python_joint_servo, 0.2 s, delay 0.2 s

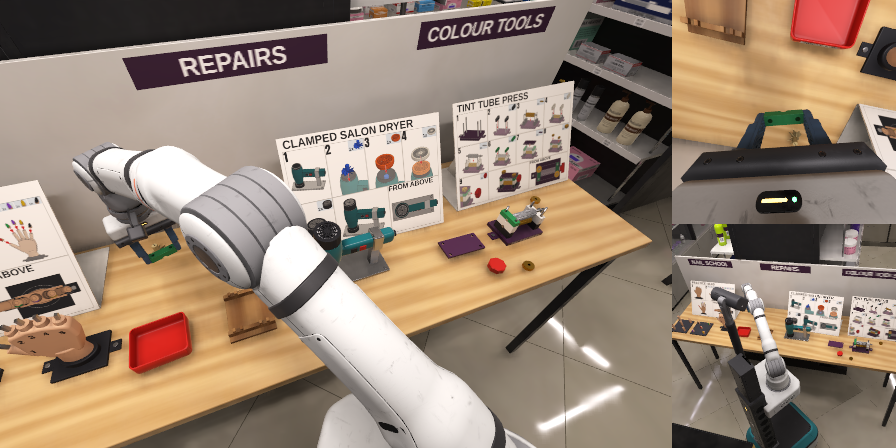R joints -68 50 60 0 70 17, 317 644 120, 1 0 -100, -78 62 -1, 53. Torso joints 479. Base. Camera 0 170 669, 65 17 -74, 25 -97 0
arm.servo_j([-1.194, 0.879, 1.041, -0.008, 1.218, 0.299])
arm.gripper.move(0.053)
torso.move(0.479)
base.move(0.000, 0.000, 0.000)

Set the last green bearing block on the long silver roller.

arm.servo_j([-1.044, 0.719, 1.319, -0.014, 1.107, 0.376])
arm.gripper.move(0.042)
